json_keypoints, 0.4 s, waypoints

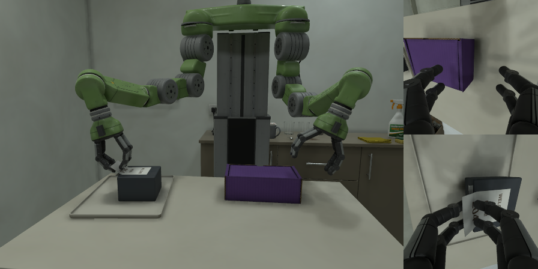R 555 -373 97, -3 28 -96, -12 95 28, 10, tips 18 -14 146, 18 13 146, -18 13 146, -18 -12 146. L 491 210 112, 0 -42 -91, 1 91 -42, 97, tips 19 56 147, 18 -57 147, -18 -57 147, -18 57 147. Base. Camera 1388 -5 341, -98 -13 -17, -13 99 0
{"right": {"points": [558.6, -406.1, 212.0, 556.6, -387.4, 92.5, 553.0, -358.4, 101.0], "thumb": [18.3, -13.7, 146.0], "index": [18.4, 12.8, 145.5], "middle": [-18.4, 12.6, 145.6], "ring": [-18.4, -12.3, 145.6]}, "left": {"points": [491.1, 259.9, 221.2, 491.6, 262.9, 87.7, 490.0, 156.6, 136.6], "thumb": [18.8, 56.5, 147.0], "index": [18.4, -56.5, 146.9], "middle": [-18.4, -56.9, 147.0], "ring": [-18.4, 56.9, 146.7]}, "base": [0.0, 0.0, 0.000]}

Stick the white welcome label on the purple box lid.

{"right": {"points": [558.8, -408.1, 211.8, 556.0, -384.3, 93.8, 553.7, -365.3, 99.4], "thumb": [18.3, -6.6, 146.7], "index": [18.4, 6.6, 146.8], "middle": [-18.4, 6.1, 146.8], "ring": [-18.4, -5.8, 146.8]}, "left": {"points": [491.2, 259.8, 221.2, 491.7, 262.7, 87.8, 490.1, 156.6, 136.6], "thumb": [18.8, 56.4, 147.0], "index": [18.4, -56.9, 146.9], "middle": [-18.4, -57.2, 147.0], "ring": [-18.4, 57.1, 146.6]}, "base": [0.1, 0.2, 0.000]}
